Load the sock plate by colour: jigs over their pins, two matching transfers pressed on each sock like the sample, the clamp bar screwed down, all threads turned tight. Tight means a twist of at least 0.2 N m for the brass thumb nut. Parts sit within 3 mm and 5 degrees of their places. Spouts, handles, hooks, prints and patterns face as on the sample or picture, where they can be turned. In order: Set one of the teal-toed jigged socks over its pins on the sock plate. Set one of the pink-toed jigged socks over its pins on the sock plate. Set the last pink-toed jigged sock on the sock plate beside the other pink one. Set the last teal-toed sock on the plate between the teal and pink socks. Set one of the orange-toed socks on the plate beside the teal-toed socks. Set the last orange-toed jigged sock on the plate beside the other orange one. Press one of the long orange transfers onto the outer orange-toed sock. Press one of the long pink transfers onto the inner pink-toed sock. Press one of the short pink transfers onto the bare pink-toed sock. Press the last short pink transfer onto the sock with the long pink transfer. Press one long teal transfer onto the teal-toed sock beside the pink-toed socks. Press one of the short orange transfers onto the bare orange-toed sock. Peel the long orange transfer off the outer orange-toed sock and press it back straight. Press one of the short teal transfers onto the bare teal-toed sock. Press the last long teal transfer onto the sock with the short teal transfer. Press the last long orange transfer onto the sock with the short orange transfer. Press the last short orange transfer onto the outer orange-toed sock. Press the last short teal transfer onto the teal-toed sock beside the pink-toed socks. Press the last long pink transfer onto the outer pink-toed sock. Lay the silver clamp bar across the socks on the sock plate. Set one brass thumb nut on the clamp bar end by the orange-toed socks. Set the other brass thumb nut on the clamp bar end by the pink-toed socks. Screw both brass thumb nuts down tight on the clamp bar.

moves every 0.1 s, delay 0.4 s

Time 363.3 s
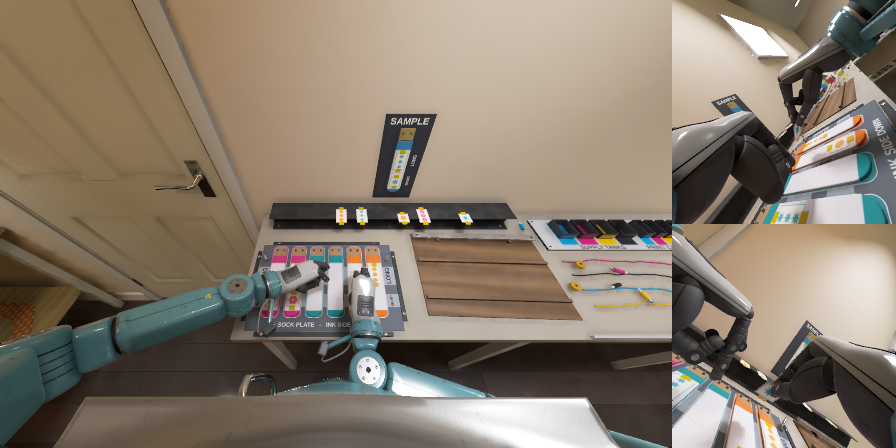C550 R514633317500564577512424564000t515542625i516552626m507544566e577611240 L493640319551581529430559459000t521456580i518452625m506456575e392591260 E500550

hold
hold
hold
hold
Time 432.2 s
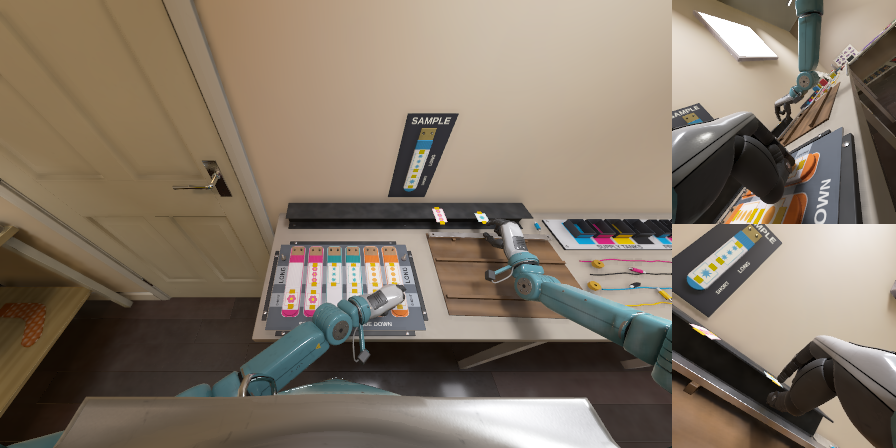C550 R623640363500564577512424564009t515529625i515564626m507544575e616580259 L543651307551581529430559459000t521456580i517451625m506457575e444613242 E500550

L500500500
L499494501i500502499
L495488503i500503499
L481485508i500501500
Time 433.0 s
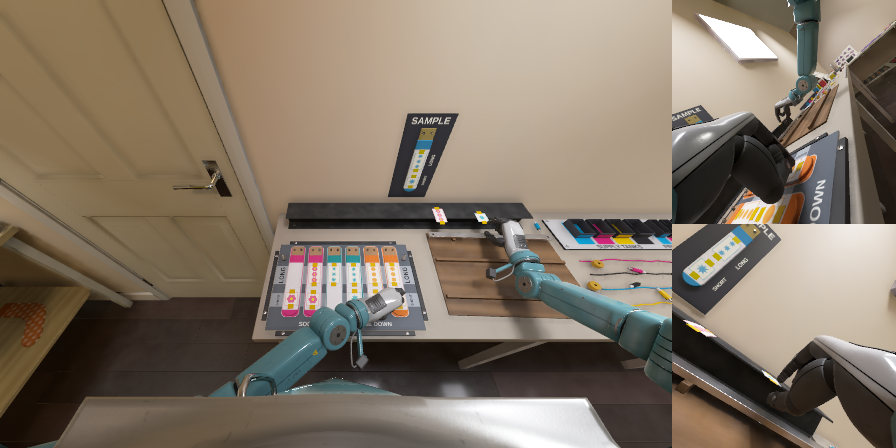C550 R624640363500564577513424564009t515529625i515564626m507544575e616580260 L541649306551581530430559460000t521456580i517452624m506457575e444613240 E500550

L448490519e448483521
L454491517e454481519
L464493514e464483516
L478496508e479488510
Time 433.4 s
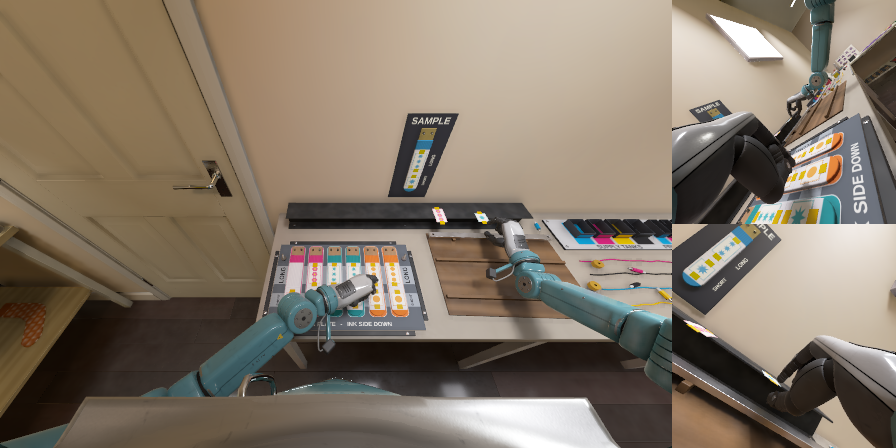C550 R624640363500564577513424564009t515529625i515564626m507544575e616580260 L518643314551581530430559460000t521456580i517453624m506457575e423611244 E500550

L491499503e491494505
L498500501
hold
hold
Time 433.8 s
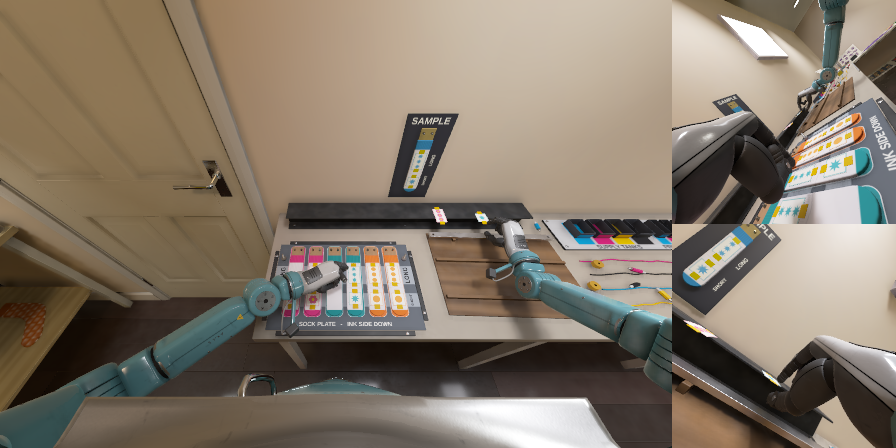C550 R624640363500564577513424564009t515529625i515564626m507544575e616580260 L503640320551581529430559459000t521456580i517453624m506457575e408604250 E500550

hold
hold
hold
hold
hold
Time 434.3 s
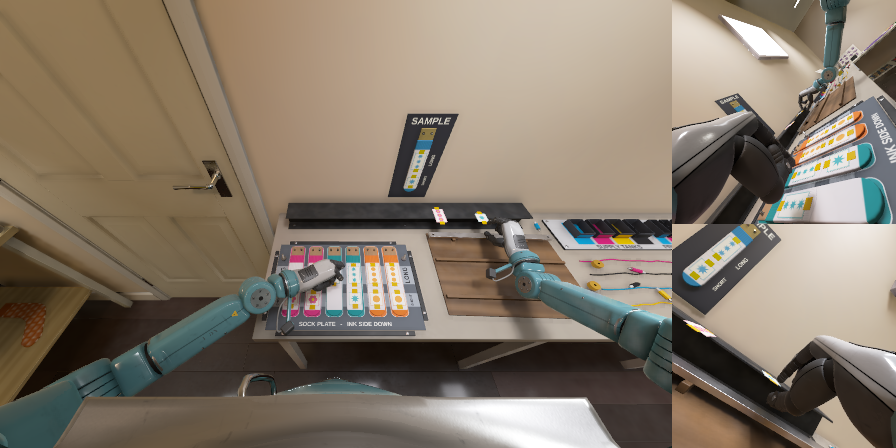C550 R624641363500564577513424564009t515529625i515564626m507544575e616581260 L502640320551581530430559460000t521456580i517453624m506457575e407603251 E500550

R500500503
R499500506
R498500511
R498500514t500505500i500496500
R499499513t500508500i500494500
R499499509i501494500
R500498504t500507500i501493500
Rt500506500i501494500
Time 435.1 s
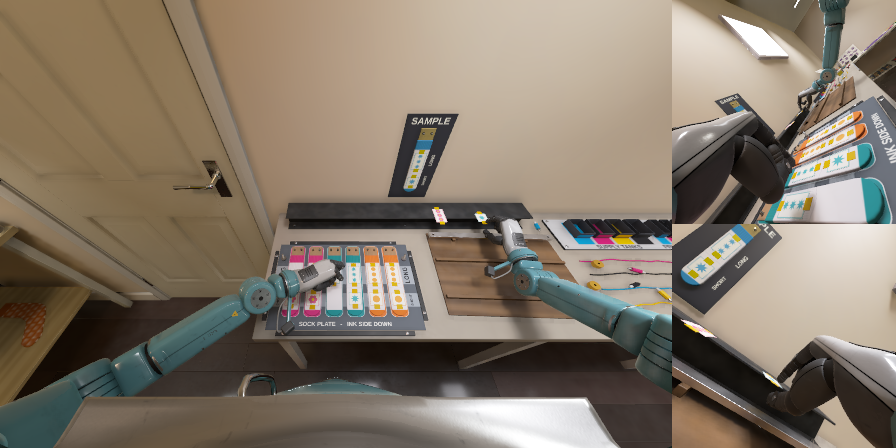C550 R623641366500564577513424564009t515529625i515564626m507544575e614581262 L502640320551581530430559460000t521456580i517453624m506457575e407603251 E500550

R501498500t500506499i501493499
Rt500505498m500500499
R500499500t500507498i501494498m500500497
Rt500506498
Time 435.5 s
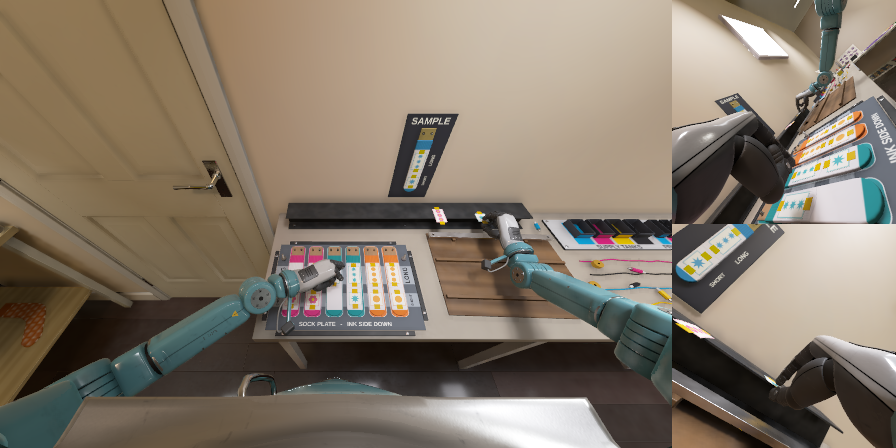C550 R623640370500564577513424564000t515537625i516558626m507544575e612582265 L502640320551581529430559460000t521456580i517453624m506457575e407603251 E500550

Ri501494498m500500497
Ri501493498m500500497
Rm500500497
R500499500m500500497
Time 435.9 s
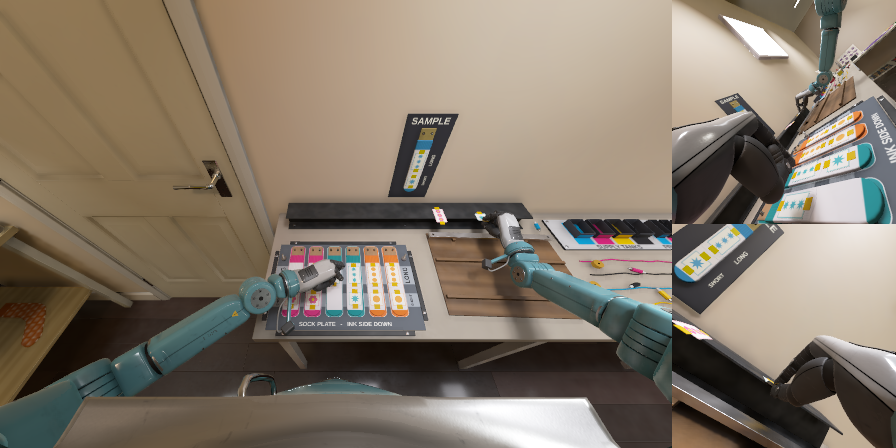C550 R623639370500564577513424564000t515541625i517554626m507544573e612581265 L502640320551581529430559460000t521456580i517453624m506457575e407603251 E500550

R500498500m500500497
R500495501
R500492502
R500489504
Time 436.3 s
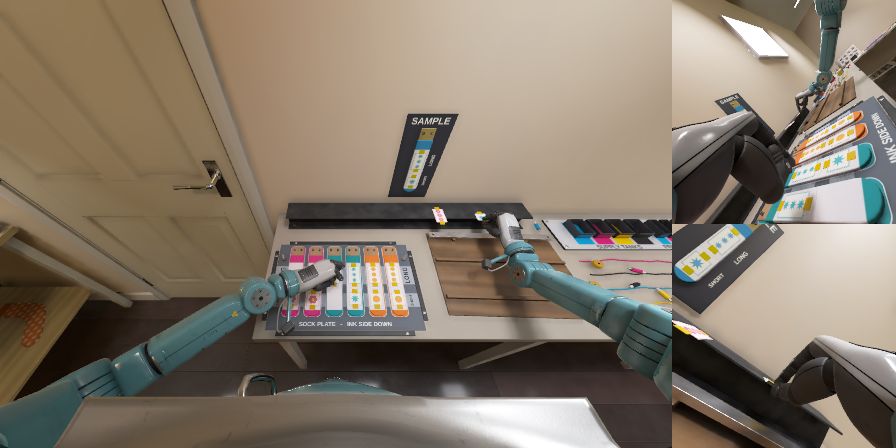C550 R623639370500564577513424564000t515542624i517554626m507544570e612581265 L502640320551581529430559460000t521456580i517453624m506457575e407603251 E500550

R500487505
R500484505
R500479504
R495478500
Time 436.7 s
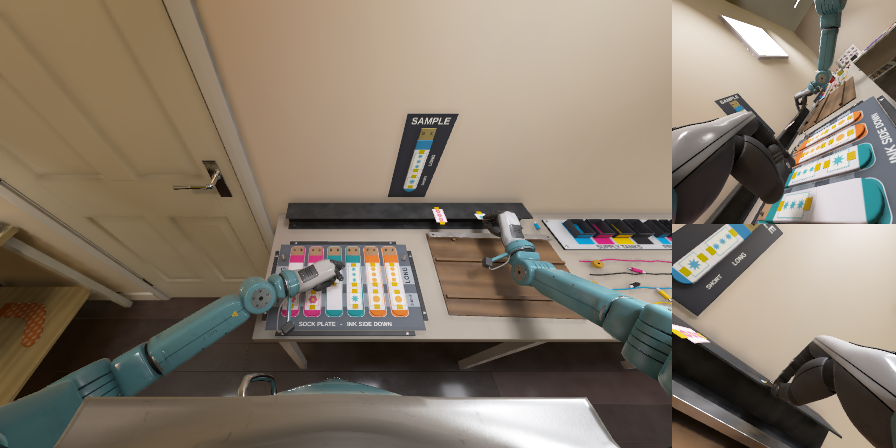C550 R623638370500564577513424564000t515542624i517553626m507544567e613581264 L502640320551581530430559460000t521456580i517453624m506457575e407603251 E500550

R485481493e515488486
R472488485
R460496478
R453502474
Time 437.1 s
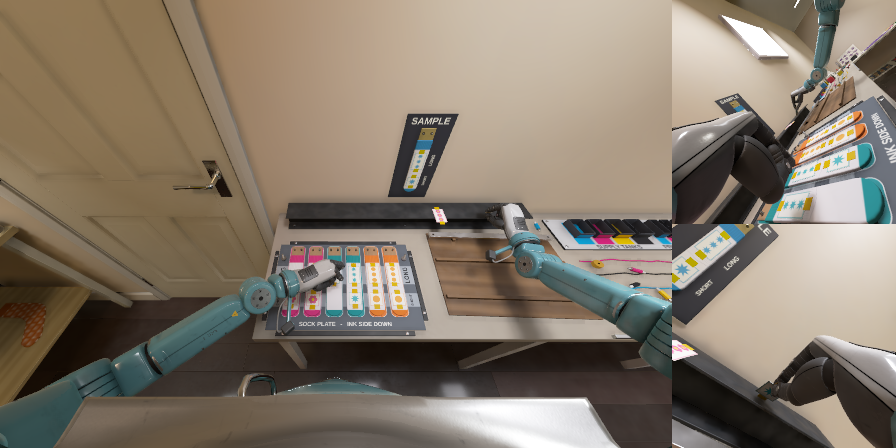C550 R623631372501564577513424564000t515542624i517553626m507544567e617577263 L502640320551581529430559460000t521456580i517453624m506457575e407603251 E500550

R450504472
R450505472
R449505472
R449505472e495510496
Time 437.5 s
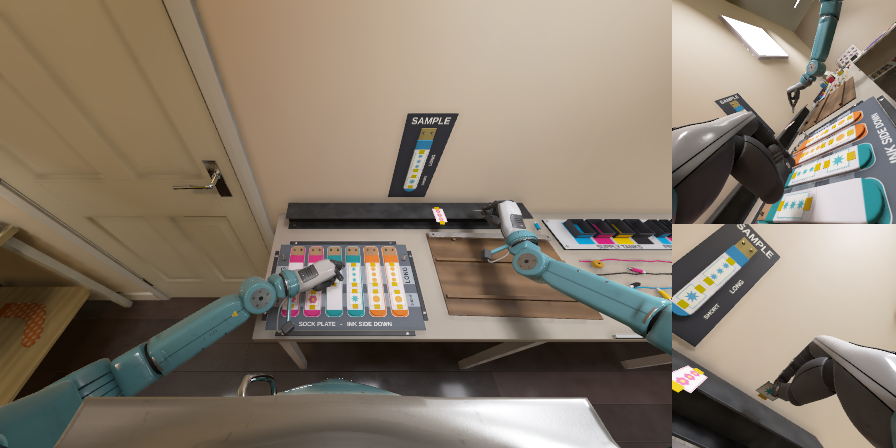C550 R610625365501564576513424564000t515542624i517553626m507544567e622575254 L502640320551581529430559460000t521456580i517453624m506457575e407603251 E500550

R449505472
R449505473
R449505472500499500500
R450504472
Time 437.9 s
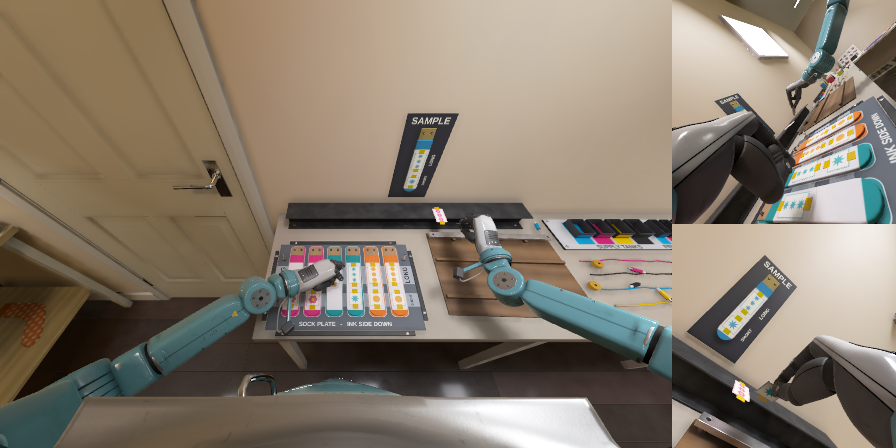C550 R591627355501564576513424564000t515542624i517553626m507544567e622577251 L502640320551581529430559460000t521456580i517453624m506457575e407603251 E500550

R450505472
R450505473
R449504473e473524498
R449504472e471524498
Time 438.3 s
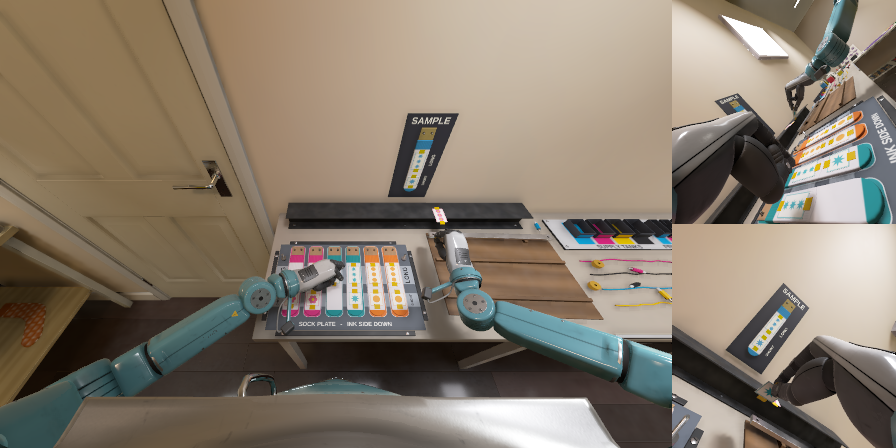C550 R570629343501564576513424564000t515542624i517553626m507544567e617584249 L502640320551581529430559460000t521456580i517453624m506457575e407603251 E500550

R449505472e468524496
R452505473
R457503476t502505499
R468503482
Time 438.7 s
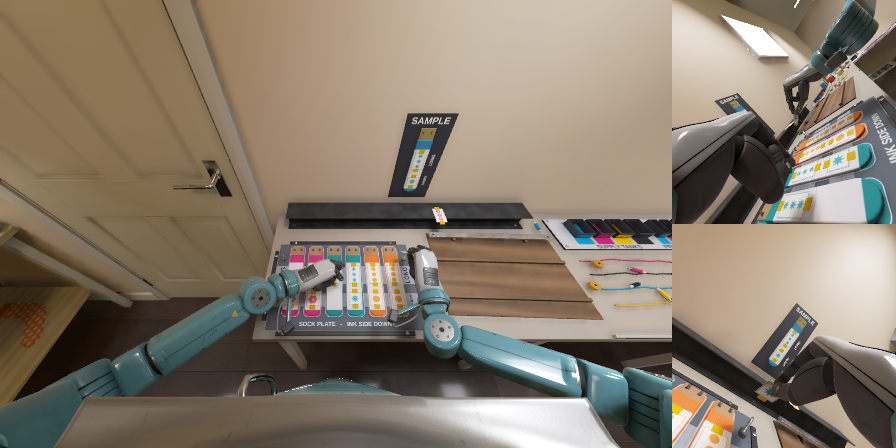C550 R549631331500565576512424564000t515542624i517553626m507544567e607595248 L502640320551581529430559460000t521456580i517453624m506457575e407603251 E500550

R482502490
R493501496
hold
hold
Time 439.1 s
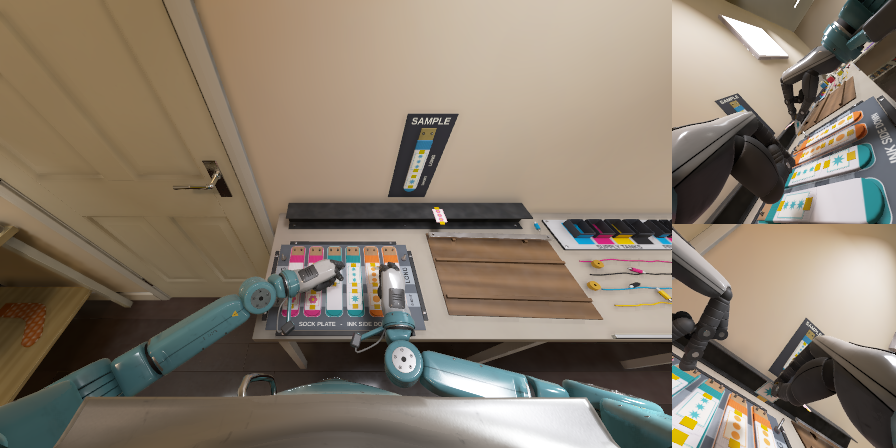C550 R529633320500564577512424564000t515542624i517553626m507544567e594604245 L502640320551581530430559460000t521456580i517453624m506457575e407603251 E500550

hold
R500500500 B500504500
B500516500
B500532500
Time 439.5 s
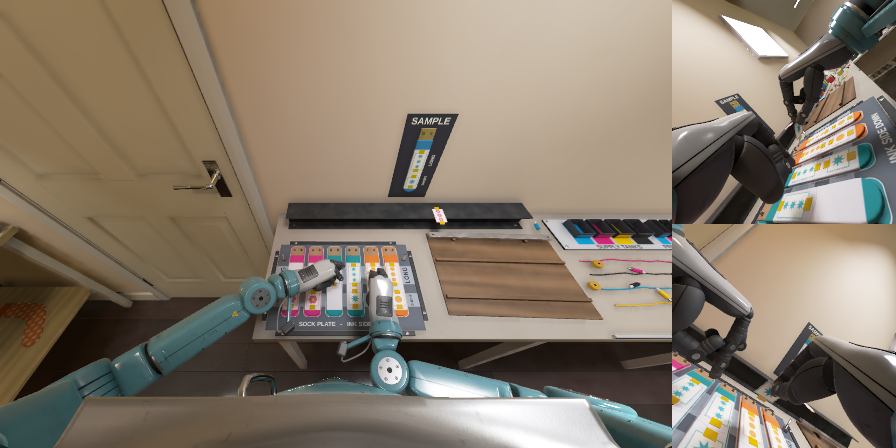C550 R524633317500564576512424564000t516542625i517553626m507544567e590606244 L502640320551581530430559460000t521456580i517453624m506457575e407603251 E500550

B500544500
B500547500
B500541500
B500528500
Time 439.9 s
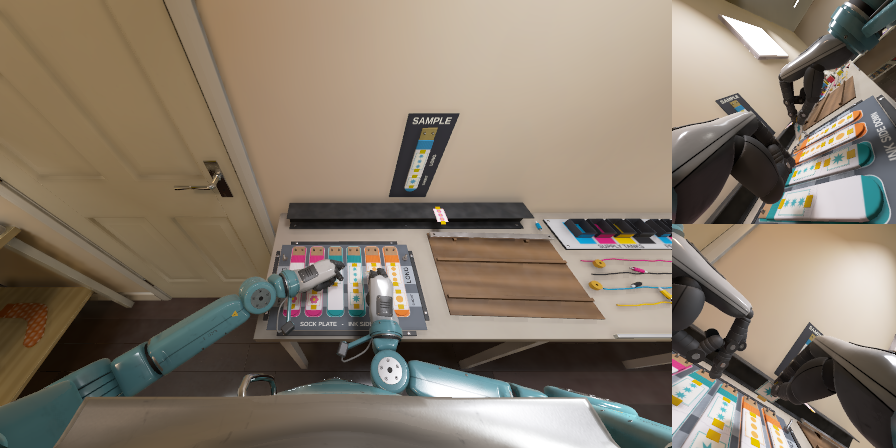C550 R523633317500564576513424564000t516542625i517553626m507544567e588606244 L502640320551581530430559460000t521456580i517453624m506457575e406603251 E500550

B500512500
hold
L503500500
hold
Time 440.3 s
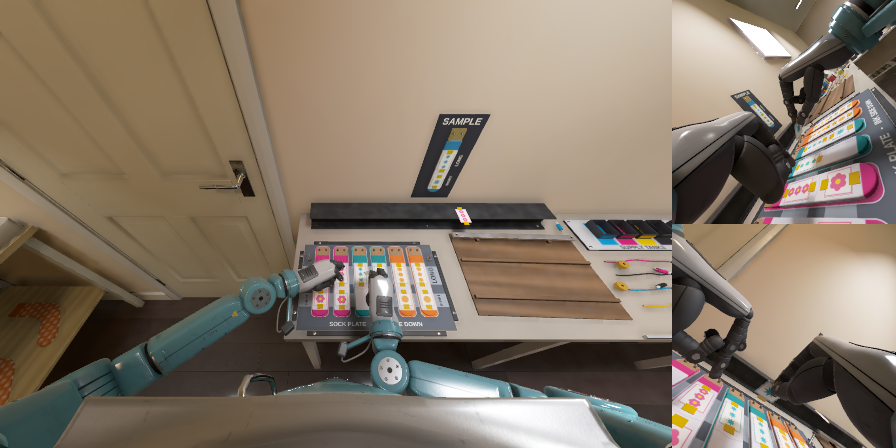C550 R524633317500564576512424564000t516542625i517553626m507544567e591606244 L503640320551581529430559460000t521456580i517453624m506457575e408603251 E500550

hold
hold
hold
hold
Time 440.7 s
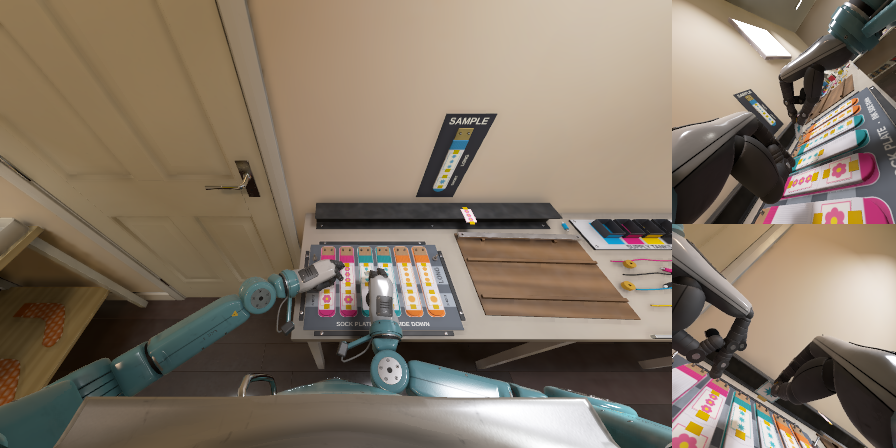C550 R523633317500564576512424564000t516542625i517553626m507544567e589606244 L502640320551581530430559460000t521456580i517453624m506457575e407603251 E500550

R500505493 L506501501499501502500
R499510487 L513502503497500506500
R500517482 L523504506494500511500
R500522481 L528506508492500513500
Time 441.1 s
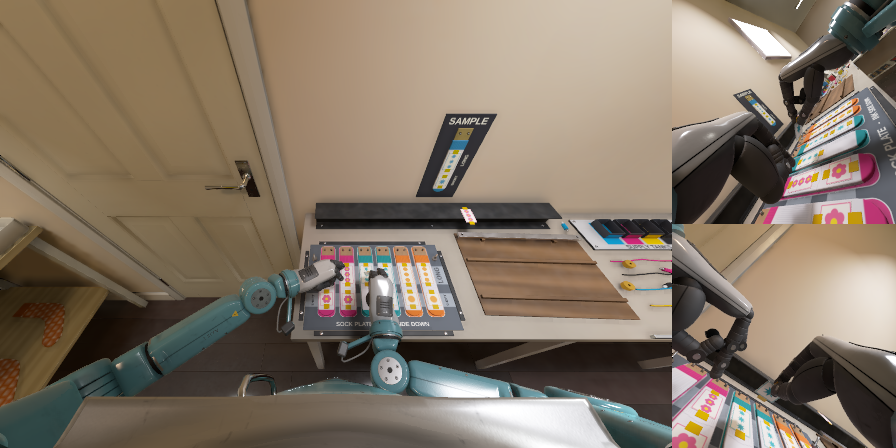C550 R524633317500564576512424564000t516542625i517553626m507544567e590606244 L503640320551581529430559460000t521456580i517453624m506457575e407603251 E500550

R500523485 L524505508493499512500e545510504
R500520490 L517504505495499509500e534506502
R500515492 L509502501
R499510494
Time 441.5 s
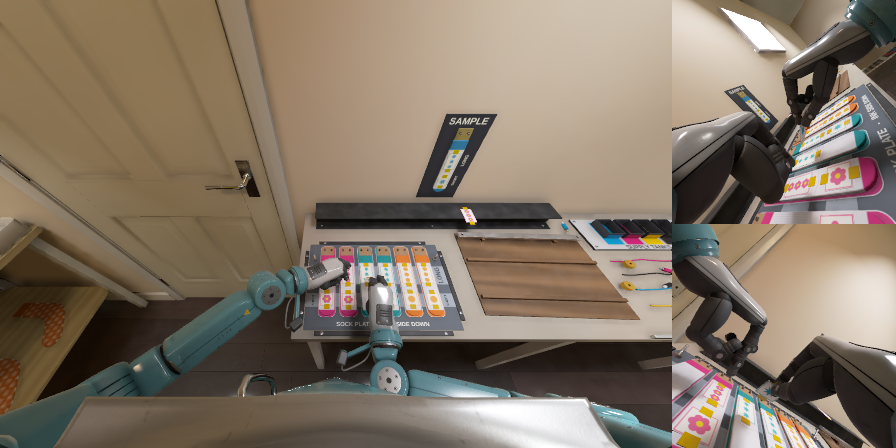C550 R523638311500564576512424564000t516542625i517553626m507544567e589607240 L509642321542587524424549457000t521456580i517453624m506457575e421609252 E500550

R499506497 L500500500500500501500
R500503498
hold
hold
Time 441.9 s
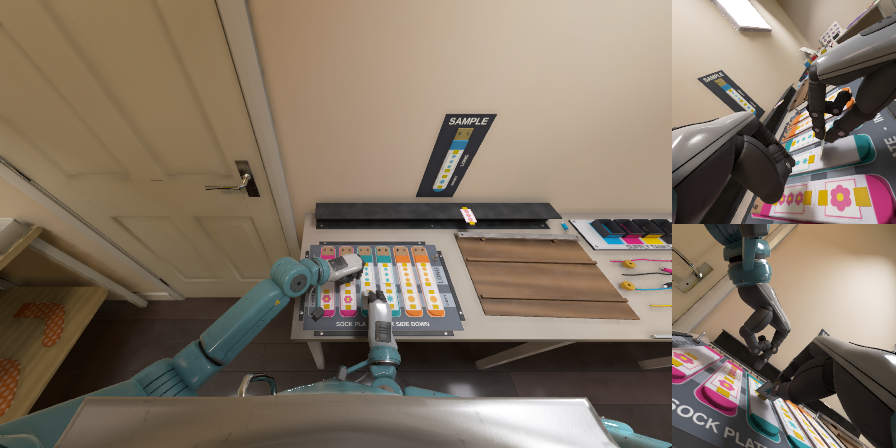C550 R523646307500564577512424564000t516542625i517553626m507544567e587608238 L515644323533593519420538453000t521456580i517453624m506457575e430610252 E500550

hold
L501502497501500497500
L502504492503500494500
R500502499 L502506486506501491500
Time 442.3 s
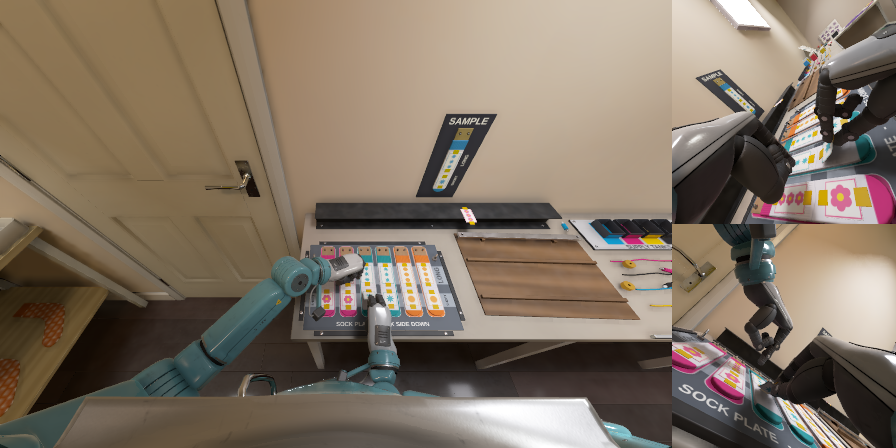C550 R523647306500564576512424564000t516542625i517553626m507544567e587609238 L515644323532593519420537453000t521456580i517453624m506457575e430610252 E500550

R500504498 L502507483507501488500
R500505498 L502508484507500488500
R500504499 L502507487505499490500
R500503500 L501505493
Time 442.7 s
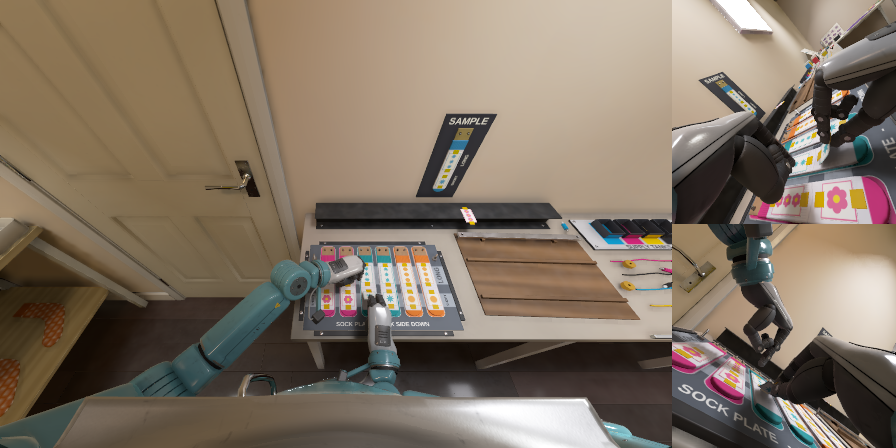C550 R523647306500564576512424564000t516542625i517553626m507544567e587608238 L516644321536591520421541454000t521456580i517453624m506457575e429610250 E500550

L500502498501500498500
R500500500
L500500499
hold
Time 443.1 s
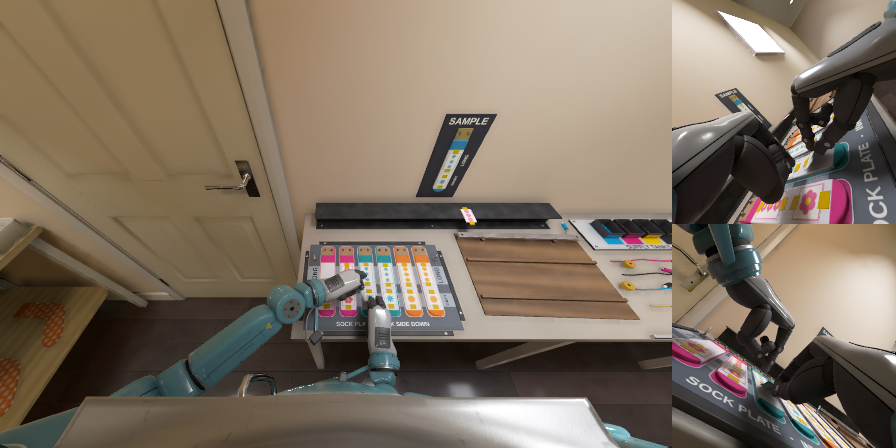C550 R523649306500564577512424564000t516542625i517553626m507544567e586609237 L517647315550581529430558459000t521456580i517453624m506457575e422610246 E500550

hold
hold
L503501500
Rt500505498 L506503500
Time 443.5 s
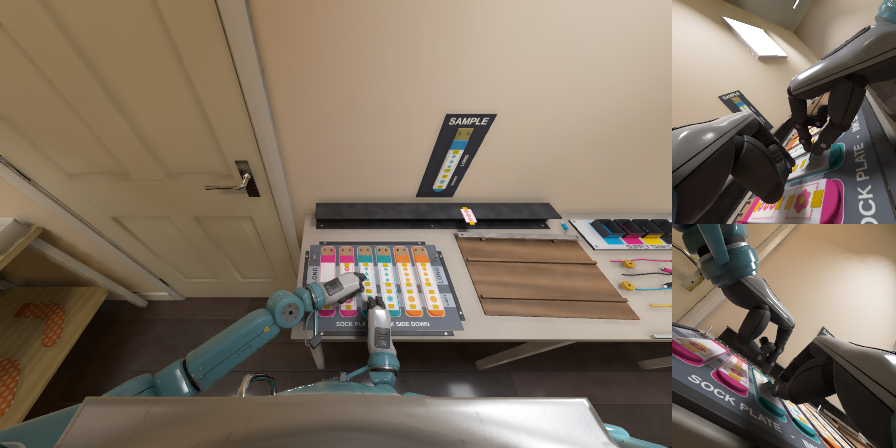C550 R523649306500564576512424564000t516542625i517553626m507544567e586609237 L517647315551581529430559460000t521456580i517453624m506457575e422610246 E500550

R500501500 L510505500
L511506500
L509507501
L506507500e501498509
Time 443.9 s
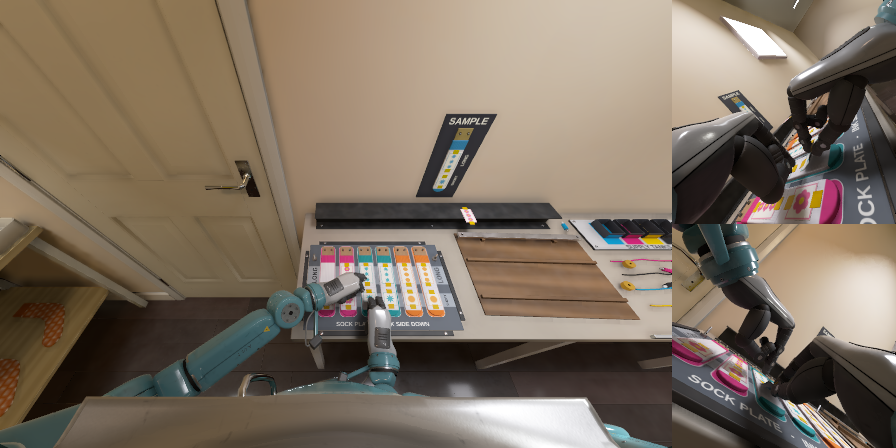C550 R523649306500564576512424564000t516542625i517553626m507544567e586609237 L517647315551581529430559460000t521456580i517453624m506457575e422610247 E500550

L503507500e497497510
L500508500e496497509
L498508499e495497509
Rt501504499i501495498 L496510499i500499500e493496509
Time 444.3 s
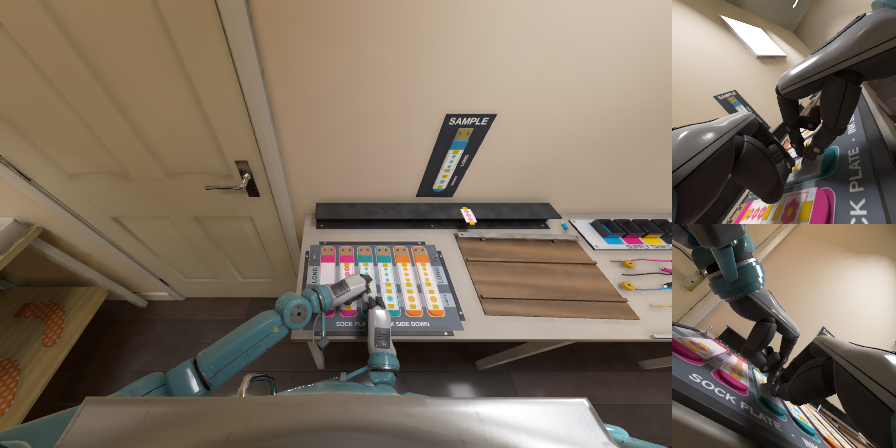C550 R523649306500564576512424564000t515542624i517553626m507544567e586609237 L522650315551581529430559460000t521456580i517453624m506457575e426610248 E500550

Rt500501500i500498500 L496510499e495496508
Rt500499500i500501500 L497510499e496497506
R500499500t500499500i500502500 Le498498505
R500498500t500498500i500502500
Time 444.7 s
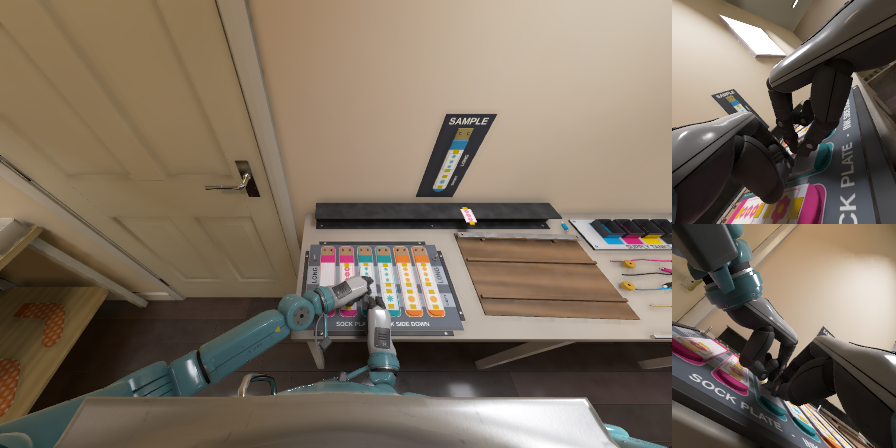C550 R523649306500564576512424564000t515542624i517553626m507544567e586609238 L522652315551580530430559460000t521456580i517452625m506457575e424609252 E500550

R500497500t500498500i499503500 L498510499
R500497499t500495500i499506500m500500501 Li500502499
Rt500493499i499506500m500500502
R500498498t500493499m500501504
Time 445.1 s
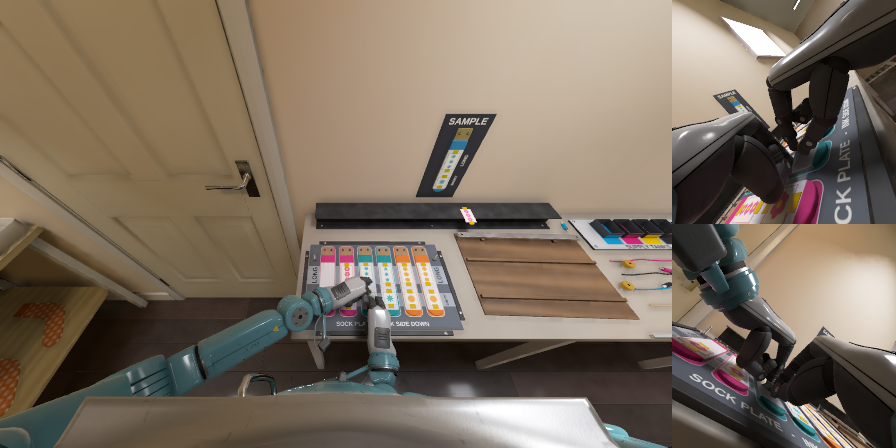C550 R523649306500564577512424564000t515540625i517554626m507544567e586609238 L522653315552580530431560460000t521456580i517450625m506457575e423608254 E500550

R500498497t500495499 Li500503499
R499498495t500497499m500501503
R499499494t500499499
R499499493t500500499m500500502
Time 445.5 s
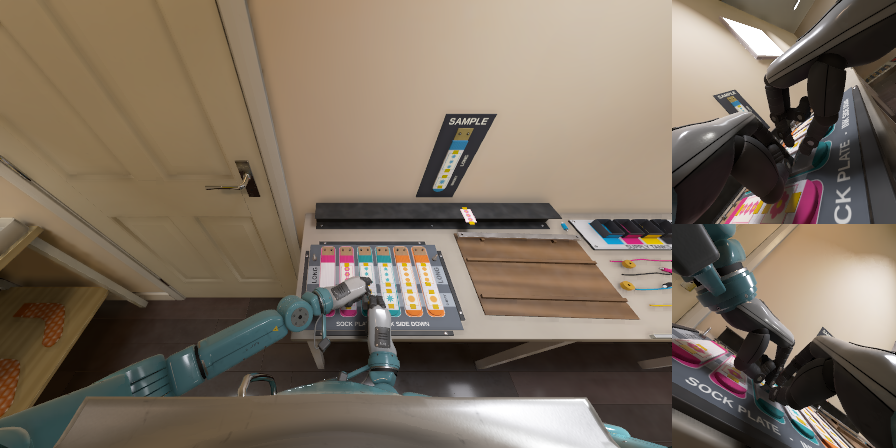C550 R524649306500564577512424564002t515534625i516559626m507544568e586609238 L522653315552580530431560460000t521456580i517451625m506457575e422608254 E500550

R499499493t500501499i500499499 Li500502499
R499499493t500502500
R501500497m500499501 Li501504499
R501500497t500502501
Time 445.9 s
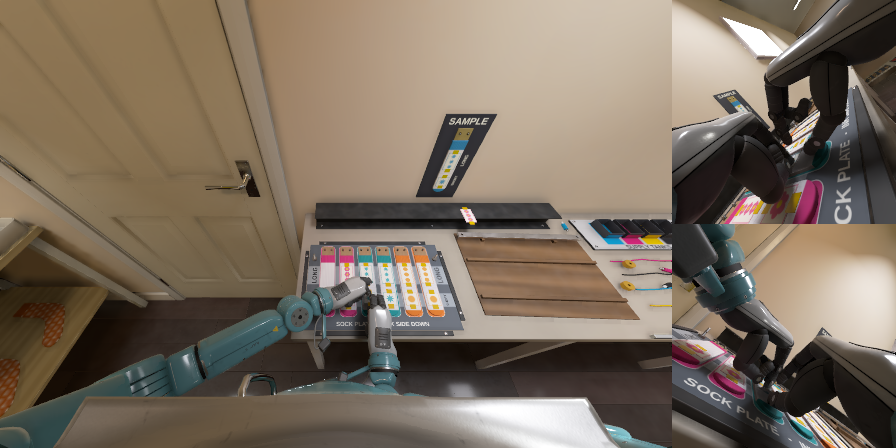C550 R524648305500564577512424564008t515530624i516561626m507545572e586609237 L522652315552580530431560460000t521456580i517451625m506457575e422608254 E500550

R500499494 Li501505498
R500498491m499500501e502500499
R500498493
R501499496m500500501 Li500505498
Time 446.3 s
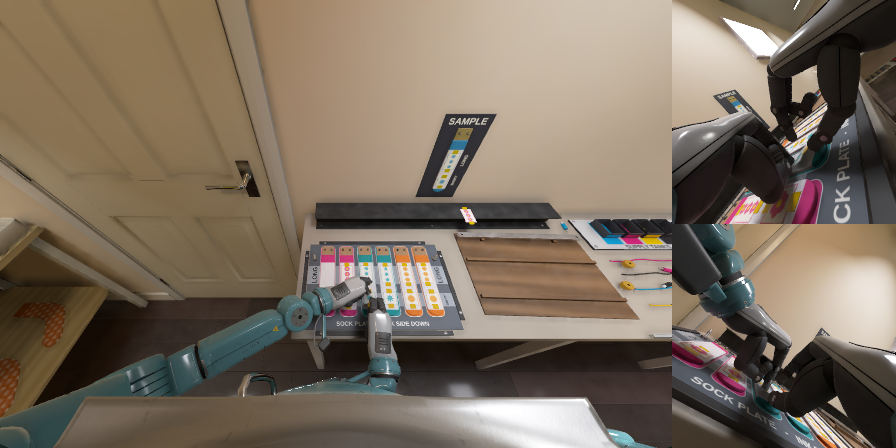C550 R523648303500564577512424564006t515531624i516560625m507544573e587609236 L522653315552580530431560460000t521456580i517450625m506457575e422608254 E500550

Li501506498
R500500500 Li501508497
hold
Li501509497
